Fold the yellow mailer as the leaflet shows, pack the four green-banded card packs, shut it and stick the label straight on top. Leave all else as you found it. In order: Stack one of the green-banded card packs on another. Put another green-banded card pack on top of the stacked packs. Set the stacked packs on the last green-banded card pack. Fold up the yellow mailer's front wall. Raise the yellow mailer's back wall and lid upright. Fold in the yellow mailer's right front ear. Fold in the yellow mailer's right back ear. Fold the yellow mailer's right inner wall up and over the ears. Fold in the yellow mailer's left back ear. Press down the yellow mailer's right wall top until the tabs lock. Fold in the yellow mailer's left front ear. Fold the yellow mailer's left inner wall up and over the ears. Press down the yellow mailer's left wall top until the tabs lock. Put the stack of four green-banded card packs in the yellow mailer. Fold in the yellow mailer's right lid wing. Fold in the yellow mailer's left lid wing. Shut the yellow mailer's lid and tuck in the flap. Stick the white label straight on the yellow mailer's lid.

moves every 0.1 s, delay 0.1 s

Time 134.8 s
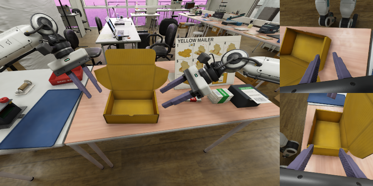C544 R530583328429571503503499600082e626530268 L453576327542588477415529456039e388535279 E500544

R552504514500497486500 L490494502490489489500
R552503513500497485500 L491494503490488489500
R551503513500498485500e497488502 L491494504490488489500
R551504514500498485500 L492494505490489488500
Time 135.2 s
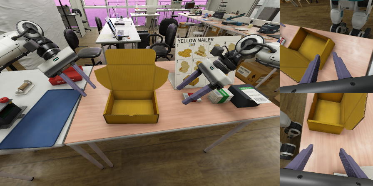C544 R553584333445584501499498600082e626528267 L448573328561575473430534437039e385539276 E500544

R551503514500497485500 L493494506490489488500
R551503513500497485500 L494495507490488489500
R551503513500497486500 L495496507491488489500
R552503514500497486500 L496496508491488489500
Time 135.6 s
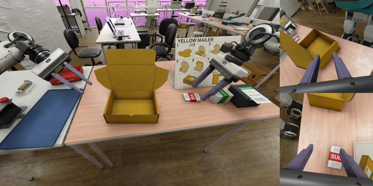C544 R576585339465594499495499600082e624524269 L445571331577559475449534421039e383542274 E500544

R551503514500497485500 L496495510490489489500
R551503514501498485500e492492508 L497495510490489489500
R550503513501498485500 L499496511490488489500e496506494
R546502512500498487500 L499496512490488489500
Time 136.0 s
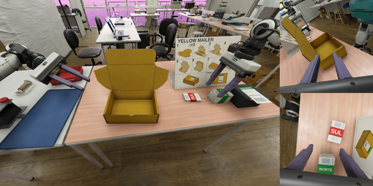C544 R599586345485599498491501600082e621522272 L443569335589541483469528409039e382546271 E500544

R538502510500498489500 L499496513490489488500
R522502506500499493500 L499497513490488488500
R507501502 L500497513490488489500
L500496513490488489500
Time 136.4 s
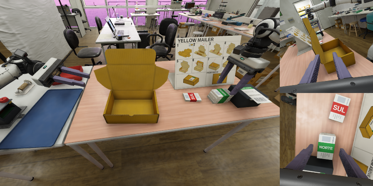C544 R615586349500600497488503599082e618521276 L443567340597523495491517402039e381550269 E500544

L500496513491488489500
L500496513491489489500
L499496512491489489500
L500498507494493493500
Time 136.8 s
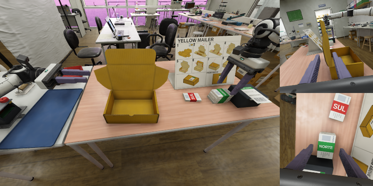C544 R615587349501600498488503599082e618521276 L443565346599507510510502401039e379553265 E500544

hold
hold
hold
R500514500 L500500500
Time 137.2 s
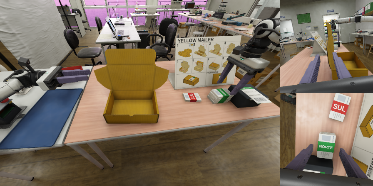C544 R615587349501600498488502599082e618521276 L443565348599501516516496401039e378555262 E500544

R500528499
R500535498
R500535499
R500532499
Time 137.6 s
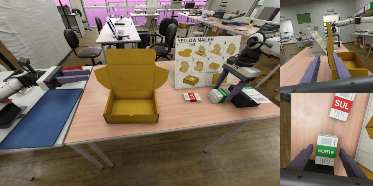C544 R615598349501600497488503599082e619525276 L443565348599501516516496401039e378555262 E500544

R500527500
R500516500
hold
hold
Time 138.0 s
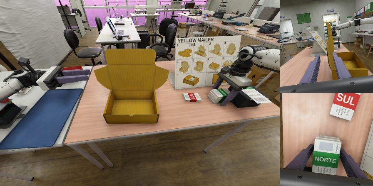C544 R615608349501600498488503599082e619529276 L443565348599501516516496401039e378555262 E500544

R500500500500499500467
hold
R500500500500500500500
hold
hold
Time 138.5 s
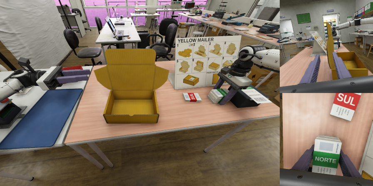C544 R615608349501600498488502599058e619529276 L443565348599501516516496401039e378555262 E500544

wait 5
R500499500
hold
hold
R499482499
R497464499
R489453499501501500500e500479496
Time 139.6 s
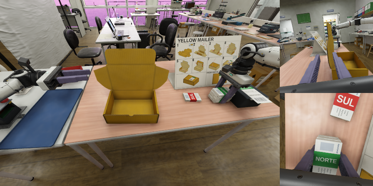C544 R614603348501600498488502599058e619528275 L443565348599501516516496401039e378555262 E500544

R483454497500501500500e498479498
R488470497e498487499
Re499496500
hold
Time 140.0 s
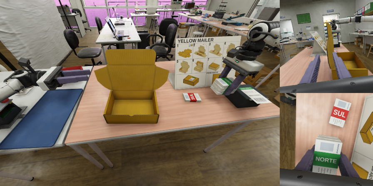C544 R610588347501600498489502599058e620521274 L443565348599501516516496401039e378555263 E500544

R500499501
hold
hold
hold
R483487492500501500500
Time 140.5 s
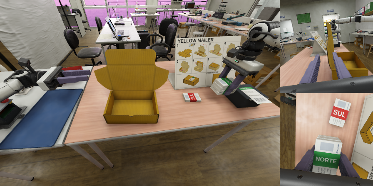C544 R610589347501600498489502599058e619521275 L443565348599501516516496401039e378555262 E500544

R466477484
R457481478500501500500
R455493475500502500500
R454499474e502494495
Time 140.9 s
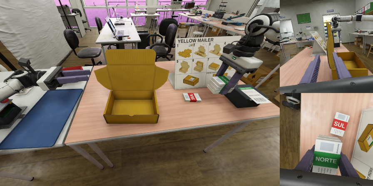C544 R598582342501600498490502600058e621518272 L443565348599501516516496401039e378555263 E500544

R453499474499501501500e499493498
R453499474499502501500
R454499474
R454499474
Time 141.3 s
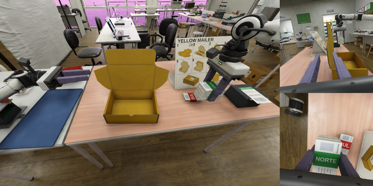C544 R577582330501600498493502600058e621516271 L443565348599501516516496401039e378555262 E500544

R453499476500501501500
R451498481500502501500e482490515
R449499487e474487520
R448499496500501500500
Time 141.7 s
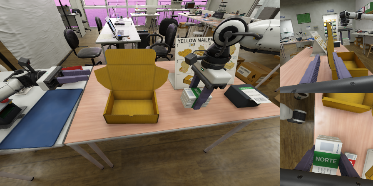C544 R556582320501600498495502600058e615513276 L443565348599501516516496401039e378555262 E500544

R448499502
R448499506500501501500
R448499508500502501500
R448499508
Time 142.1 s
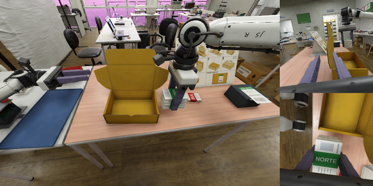C544 R533582320501600498496502600058e599509287 L443565348599501516516496401039e378555262 E500544

R448498508e453496516
R448498508501501501500e452497513
R449501508501502501500e452501511
R453511508
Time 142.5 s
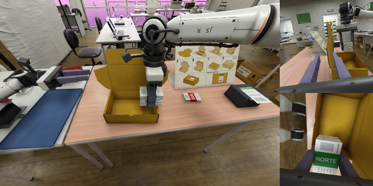C544 R510582323501600497498503600058e578508294 L443565348599501516516496401039e378555262 E500544

R461523507500501500500
R477537504
R491546502
R499543501501500501500
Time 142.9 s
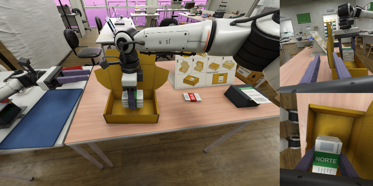C544 R494592326501600497500503600058e561515298 L443565348599501516516496401039e378555262 E500544

R501532500
R501516500
R501504500
hold
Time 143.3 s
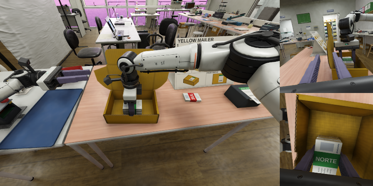C544 R493607326501600498500502600058e560522300 L443565348599501516516496401039e378555262 E500544

hold
R500499500
R500501500500500500512
hold
hold
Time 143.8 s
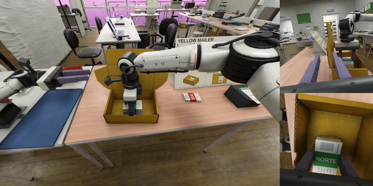C544 R493607326501600498500502600058e560522300 L443565348599501516516496401039e378555262 E500544

hold
hold
hold
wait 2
R500483500
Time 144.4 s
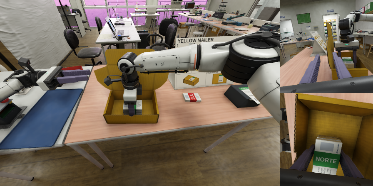C544 R493607326501600498500502600070e560522300 L443565348599501516516496401039e378555263 E500544

R500466500
R501455500
R504452500
R511457501500500504500e519477493
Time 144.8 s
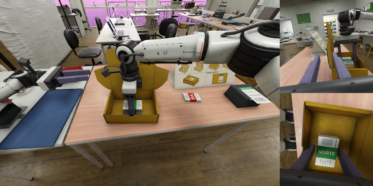C544 R493595326500600498500502600070e561516299 L443565348599501516516496401039e378555263 E500544

R518467500500501508500e536485493
R524480500501502513500e552496492
R527489500501502516500
R530495500501502517500
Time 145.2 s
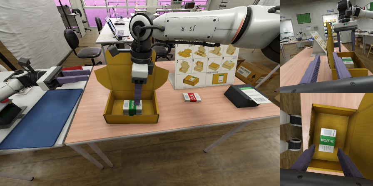C544 R500580326489599499502501600070e576510295 L443565348599501516516496401039e378555263 E500544

R532498501501502518500
R533499501501502518500
R533498501501502518500
R533498501501502518500
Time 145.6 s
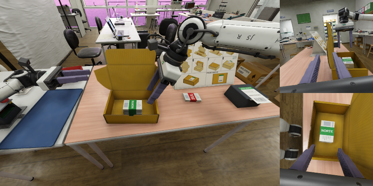C544 R514578327462593502504499600070e604518287 L443565348599501516516496401039e378555262 E500544

R534499500501502517500
R534499500501502517500
R533499501501502518500
R533498501501502518500
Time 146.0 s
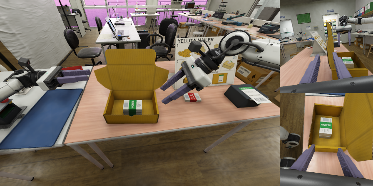C544 R529577327439579506508499600070e624529271 L443565348599501516516496401039e378555263 E500544

R531496502501502518460
R522489505501501518460
R512483510502502518460
R504483519502502517500e500505500
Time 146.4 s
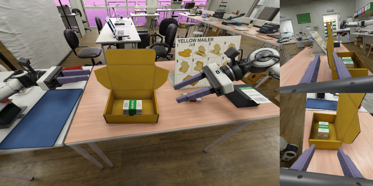C544 R542575328419559509511500599070e633537257 L443565348599501516516496401039e378555263 E500544

R501487526502502517463
R499490530502502518500
R499492532501502518500
R499492533501502518500
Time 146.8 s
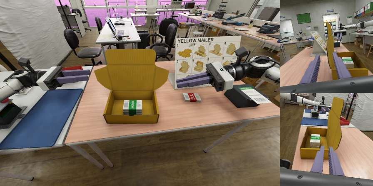C544 R543569338407535513514501599014e631541259 L443565348599501516516496401039e378555262 E500544

R499493532502503518500
R499494530502503517500
R500494526501502514500
R500497515501501509500
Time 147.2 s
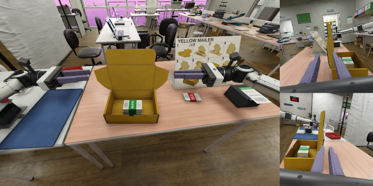C544 R543566352402508516517503599014e624551268 L443565348599501516516496401039e378555263 E500544

R500499505
R500500500500501500500
hold
R500500500
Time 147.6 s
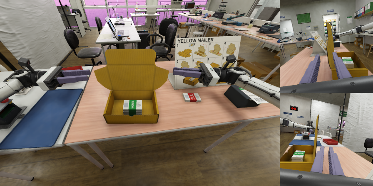C544 R543565356402500517517503598014e621554271 L443565348599501516516496401039e378555263 E500544

L502500501500500500484
L513500501501502500500
L526500502502504500500
L536500502502505500500
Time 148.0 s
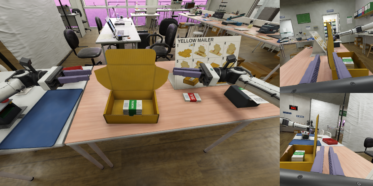C544 R543565356402501518518503598014e621553271 L445565348599501515515497401031e379555264 E500544

L541500501501505500500
L544500500500505500500
L543500500499505500500e513501515
L539500500500505500500
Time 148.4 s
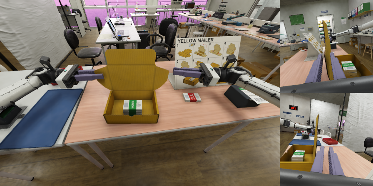C544 R543565356402501518518503598014e621553271 L463565349600501507507498400023e384558270 E500544

R498500500 L533500500500504500476
R491500500500498500500 L519500500500502500500
R482500499500496500500 L506499500
R474500499500496500500
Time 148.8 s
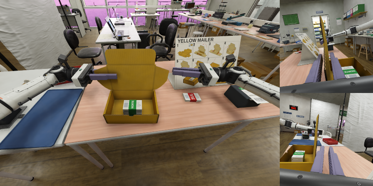C544 R541565356401501516516503599014e620554272 L476565349600501501501498400017e389558276 E500544

R471500497500496500516e490499512
R479500486500493500500 L499500501
R488499477500492500532
R487499477500491500500
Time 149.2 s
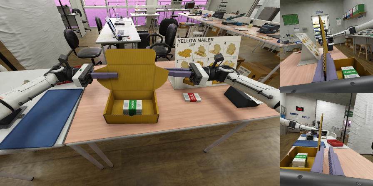C544 R530565353400501508508503600014e617554276 L477565349600501501501498400002e390558276 E500544

R477499481500491500500
R467499488500494500500
R461500495500498501494
R457500500500499501500
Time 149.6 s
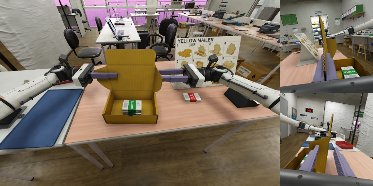C544 R521564346400501498498503600046e615554278 L476565348600501499499498400002e390558276 E500544

R457500503e482501515
R472500503
R490500502
hold
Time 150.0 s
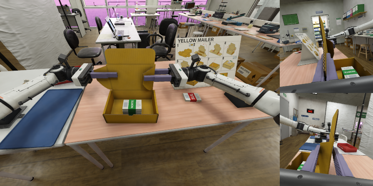C544 R506564346400500496496503600039e608555283 L476564349600501501501498400002e390558276 E500544

R500500501500501500460
hold
hold
hold
